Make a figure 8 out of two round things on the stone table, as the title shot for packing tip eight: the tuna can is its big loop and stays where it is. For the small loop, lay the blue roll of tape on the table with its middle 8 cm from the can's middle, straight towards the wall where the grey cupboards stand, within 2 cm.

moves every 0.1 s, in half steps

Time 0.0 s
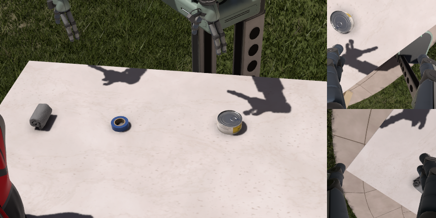C541 R389745653500600500556500417126t500425646i512574647m488574647e403689673 L522732603500600500444500583126t500575645i512426647m488426647e524681626

R498498501 L498498501
L490502499
L477506492500498500500
L456514483498496501500
L437522473498494501500
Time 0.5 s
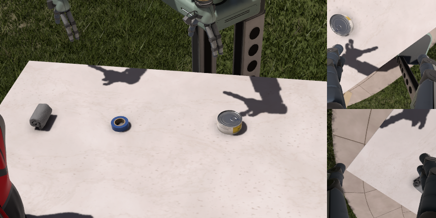C541 R389745653500600500556500417126t500425646i512574647m488574647e403689673 L517733601500600500443500582126t500575645i512426647m488426647e521682624

L416532464498490501500
L401540457497486502500
L389544452497482504500
L383546450496480505500
L382546451496480505500
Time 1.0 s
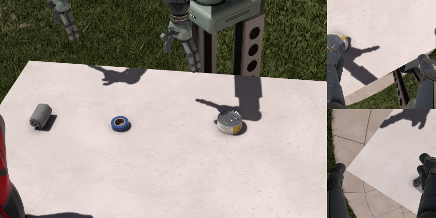C541 R389745653500600500556500417126t500425646i512574647m488574647e403689673 L496742591498600498434500575126t500575645i512426647m488426647e505688616

L382548451496480505500
L383548450496478505500
L383552450496478505500
L385552449494478506500
L386554451494478506500
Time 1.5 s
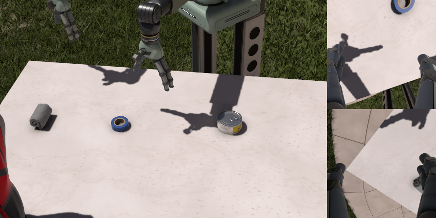C541 R389745653500600500556500417126t500425646i512574647m488574647e403689673 L471754580496600495423500563126t500575645i512426647m488426647e485697607

L389556452496480505500
L392560455495482503500
L402560460497484502500
L414560465497488502500
L432556472497490504500
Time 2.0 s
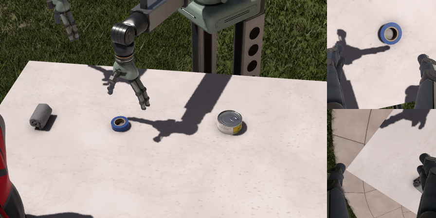C541 R389745653500600500556500417126t500425646i512574647m488574647e403689673 L450767571496600492415500553126t500575645i512426647m488426647e466707598

R501498502 L446556477
L464550485
L477542492498498501500
L489530497
hold
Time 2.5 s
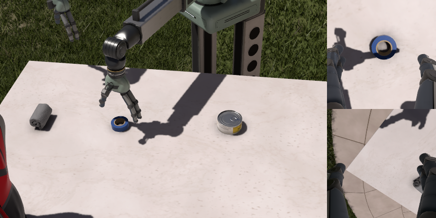C541 R389745653500600500556500417126t500425646i512574647m488574647e403689673 L443776568495599491414500551126t500575645i512426647m488426647e459716595

hold
hold
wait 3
L499494503
hold
hold
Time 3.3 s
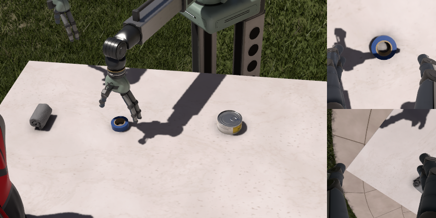C541 R389745653500600500556500417126t500425646i512574647m488574647e403689673 L443776568495599491414500551126t500575645i512426647m488426647e459717595

hold
L501500502t500499500i500501500m500501500
L498512501t500488500i500512500m500512500
L497526502
L495542503t500489500i500511500m500511500
L495550503t500492499i500511499m500511499
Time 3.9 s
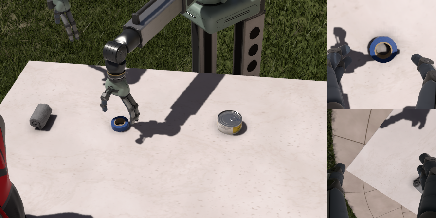C541 R389745653500600500556500417126t500425646i512574647m488574647e403689673 L443781568495599491414500551107t500562646i512439647m488439647e459720595

L497552504t500494500i500511500m500511500
L498546501t500494500i500511500m500511500
L501538502t500494500i500512500m500512500
L501526502t500493500i500512500m500512500
L501514502t500492500i500512500m500512500
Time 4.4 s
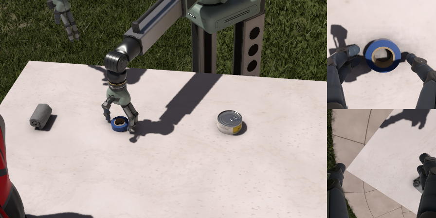C541 R389745653500600500556500417126t500425646i512574647m488574647e403689673 L443790568495599491414500551080t500553646i512456647m488456647e458728595

Lt500492500i500512500m500512500
Lt500491500i500512500m500512500
Lt500491500i500505500m500505500
Lt500491500i500505500m500505500
Lt500489500
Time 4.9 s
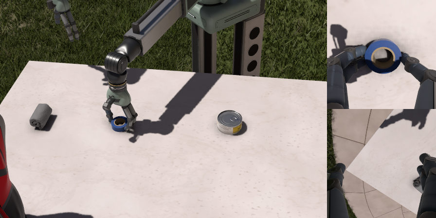C541 R389745653500600500556500417126t500425646i512574647m488574647e403689673 L443791568495599491414500551057t500541646i512467647m488467647e458729595

Lt500499500i500502500m500502500
Lt500497499i500505499m500505499
Lt500494498i500509498m500509498
Lt500491498
Lt500489499i500508499m500509499
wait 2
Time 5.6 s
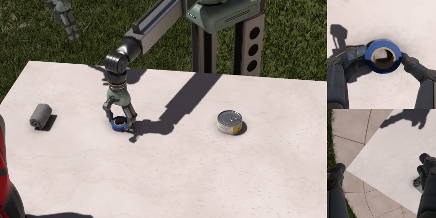C541 R389745653500600500556500417126t500425646i512574647m488574647e403689673 L443791568495599491414500551054t500540645i512469647m488469647e458729595

L506486499
L518476495
L542468488500498500500
L567472481500496500500
L595478473500492500500
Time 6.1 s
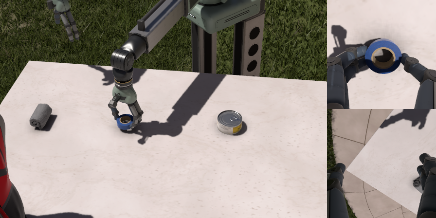C541 R389745653500600500556500417126t500425646i512574647m488574647e403689673 L450787566495599491413500550054t500540645i512469647m488469647e463726594

L615484464500488500500
L626490460500484500500
L631494459500484500500
L633498460500482500500
L633498460499482498500
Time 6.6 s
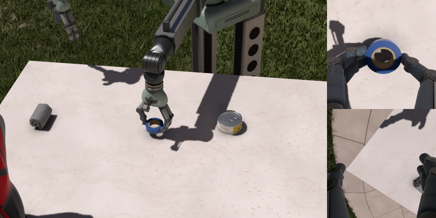C541 R389745653500600500556500417126t500425646i512574647m488574647e403689673 L477785557495599491408499540054t500540645i512469647m488469647e485724588

L632498458499480498500
L632498458499480498500
L632498458500480500500
L631498459500482500500
L629496460500484500500
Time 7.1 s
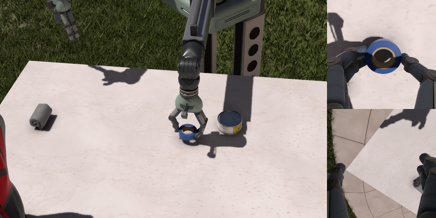C541 R389745653500600500556500417126t500425646i512574647m488574647e403689673 L505785548497599490404499527054t500540645i512469647m488469647e508724580

L624496463499486498500
L614496466499490498500
L602498469499492498500
L586498473
L571498479
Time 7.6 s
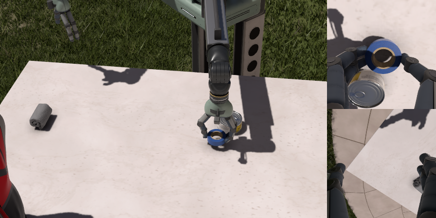C541 R389745653500600500556500417126t500425646i512574647m488574647e403689673 L528786541498599490402500520054t500540645i512469647m488469647e528724573

L553500484
L538504490
L522504495
hold
hold
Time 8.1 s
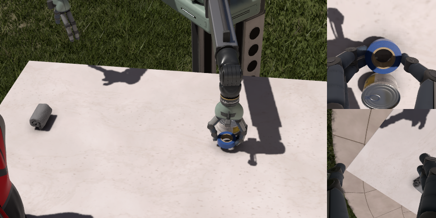C541 R389745653500600500556500417126t500425646i512574647m488574647e403689673 L534787539498599490402500520054t500540645i512469647m488469647e535725570

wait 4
L497496502
hold
hold
hold
L501502511
L505508518
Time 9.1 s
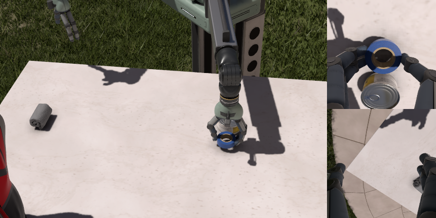C541 R389745653500600500556500417126t500425646i512574647m488574647e403689673 L534787539498599490402500520054t500540645i512469647m488469647e535725571

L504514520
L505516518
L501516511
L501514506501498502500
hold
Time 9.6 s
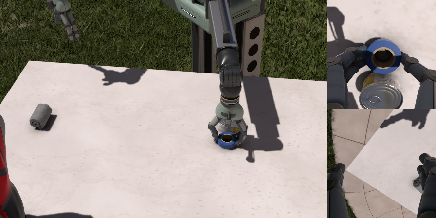C541 R389745653500600500556500417126t500425646i512574647m488574647e403689673 L535790542498599490402500520054t500540645i512469647m488469647e535728574

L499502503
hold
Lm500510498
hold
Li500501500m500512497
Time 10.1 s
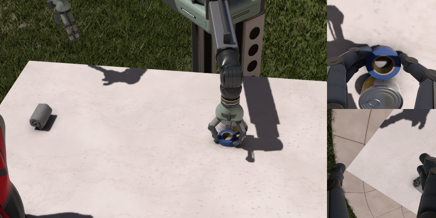C541 R389745653500600500556500417126t500425646i512574647m488574647e403689673 L535791542497599490402499519050t500539646i512476646m488468647e536729573

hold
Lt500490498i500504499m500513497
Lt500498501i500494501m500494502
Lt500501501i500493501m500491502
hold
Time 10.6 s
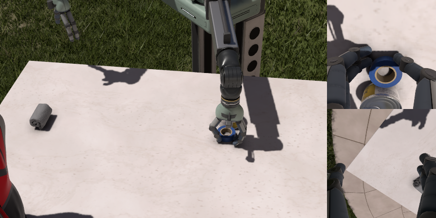C541 R389745653500600500556500417126t500425646i512574647m488574647e403689673 L535791542497599490402499519041t500531645i512473646m488473646e536729573

Lt500510500i500487500m500487500
Lt500517500i500482500m500482500
hold
hold
hold
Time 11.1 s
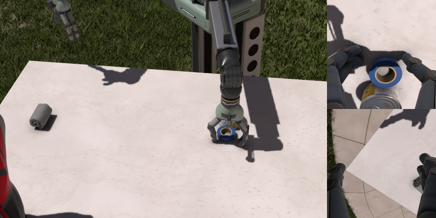C541 R389745653500600500556500417126t500425646i512574647m488574647e403689673 L535791542497599490402499519075t500547645i512455647m488454647e536729573

hold
L499490503
L499478503
L499460503
L499440503
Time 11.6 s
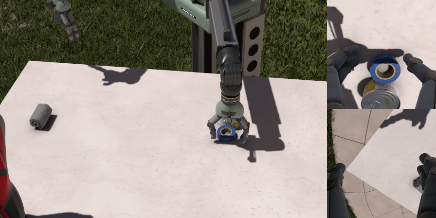C541 R389745653500600500556500417126t500425646i512574647m488574647e403689673 L535787542497599490402499519078t500548645i512453647m488453646e536727574

L499418503
L499398507
L500394516
L499398528
L499414539
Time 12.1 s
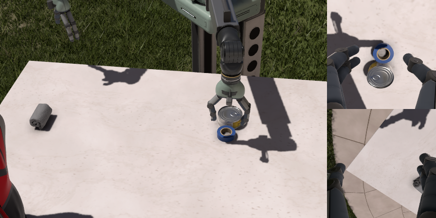C541 R389745653500600500556500417126t500425646i512574647m488574647e403689673 L535767545497599490402499519078t500548645i512453647m488453646e536710576

L498430549
L499450551
L498466547
L499478535
L498488522
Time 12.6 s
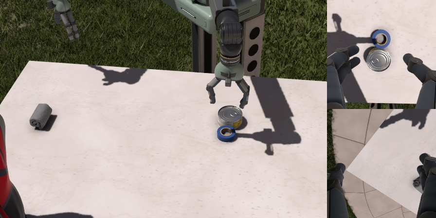C541 R389745653500600500556500417126t500425646i512574647m488574647e403689673 L535758554497599490402499519078t500548645i512453647m488453646e536702585

hold
hold
hold
L504502516t500493500i500506500m500506500
L510506534t500487500i500512500m500512500
L519514558i500512500m500512500
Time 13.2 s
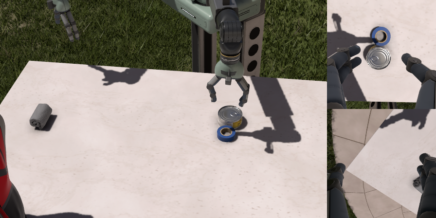C541 R389745653500600500556500417126t500425646i512574647m488574647e403689673 L536759557497599490402499519068t500542645i512458647m488458647e536702588

L524522576t500489500i500512500m500512500
L528536587t500497500i500502500m500503500
L531550593t500496500i500504500m500504500
L528564587t500497500
L525574578t500493499i500506499m500505499
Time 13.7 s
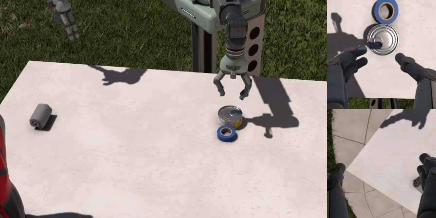C541 R389745653500600500556500417126t500425646i512574647m488574647e403689673 L541767574497599490402499519048t500532646i512468647m488468647e541709605

L519584563t500498500i500502500m500502500
L515588544t500501500
L508582523
L501572506
L497552490
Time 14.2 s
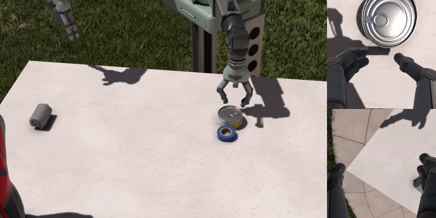C541 R389745653500600500556500417126t500425646i512574647m488574647e403689673 L544785582497599490402499519045t500531645i512470647m488469647e543724614

L494536481
L493516474
L493506474
L493498474
L493498474
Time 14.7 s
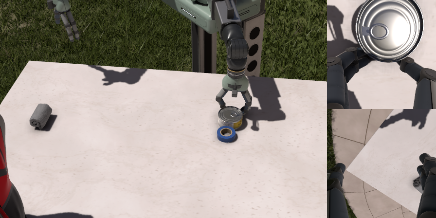C541 R389745653500600500556500417126t500425646i512574647m488574647e403689673 L543790578497599490402499519045t500532645i512470647m488469647e542728609

L491498475
L492498477
L495496482
L497496486
hold
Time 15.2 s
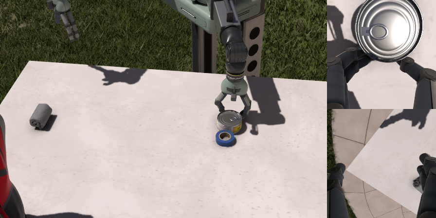C541 R389745653500600500556500417126t500425646i512574647m488574647e403689673 L542790573497599490402499519045t500532645i512469647m488469647e541728604

L498498497
hold
hold
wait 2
L501490511t500512500i500488500m500488500
L504478520t500520500i500480500m500480500
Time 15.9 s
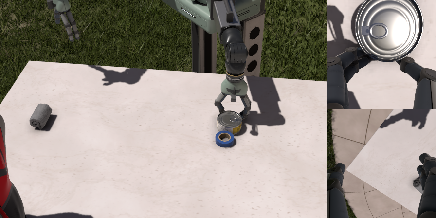C541 R389745653500600500556500417126t500425646i512574647m488574647e403689673 L542790572497599490402499519049t500534645i512468647m488468647e541728604

L507458528
L507438533
L505416529
L504400523
L503396517
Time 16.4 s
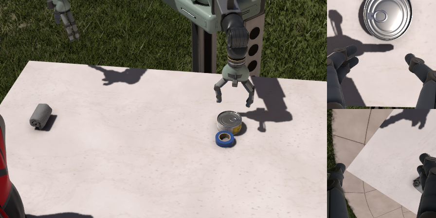C541 R389745653500600500556500417126t500425646i512574647m488574647e403689673 L543777578497599490402499519085t500551645i512450647m488450647e542717609

L501400511
L501412506
L500422504
L499438503
L499450503
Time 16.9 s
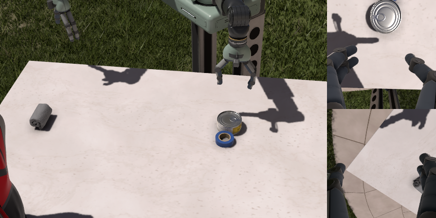C541 R389745653500600500556500417126t500425646i512574647m488574647e403689673 L544759580497599490402499519085t500552645i512450647m488450647e543703610

L498468501
hold
hold
hold
hold
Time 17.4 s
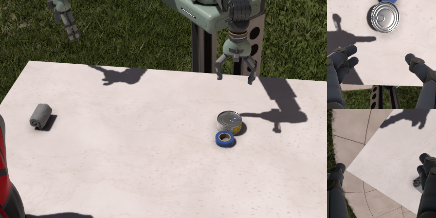C541 R389745653500600500556500417126t500425646i512574647m488574647e403689673 L544755579497599490402499519085t500552645i512450647m488450647e543699610

hold
hold
hold
hold
hold
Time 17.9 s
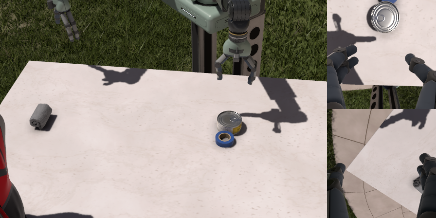C541 R389745653500600500556500417126t500425646i512574647m488574647e403689673 L544755579497599490402499519085t500552645i512450647m488450647e543699610

done
